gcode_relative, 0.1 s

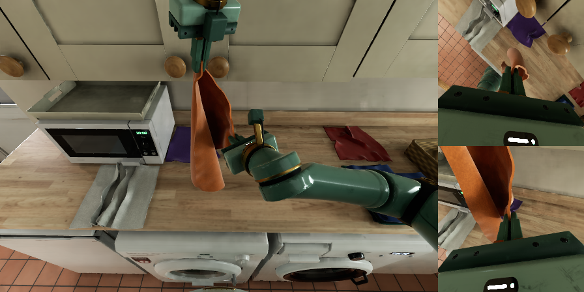R 448 -40 1271, 86 27 -43, 38 -90 19, 3. L 493 44 1447, 22 21 -95, 53 -84 -6, 3. Base. Head 0 46. Camera 97 0 1605, 70 0 -72, 0 -100 0

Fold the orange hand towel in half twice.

T1 G91 G1 X-1.4 Y-7.5 Z5.3 A-1.4 B1.1 C0.7 S0.0
T2 G91 G1 X-2.1 Y-1.2 Z0.5 A0.6 B0.4 C-3.5 S0.2
